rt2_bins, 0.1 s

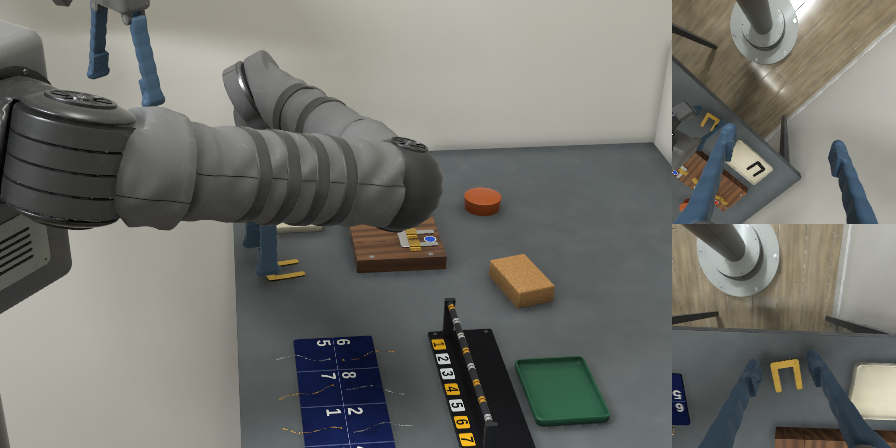R 492 -92 840, -1 1 -100, 62 79 0, 62. L 474 130 1047, 0 0 -100, 22 98 0, 124. Camera -567 -944 1672, 71 49 -50, 57 -82 1

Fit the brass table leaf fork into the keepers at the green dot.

0 128 128 123 128 128 128 143 128 128 128 128 128 128 0
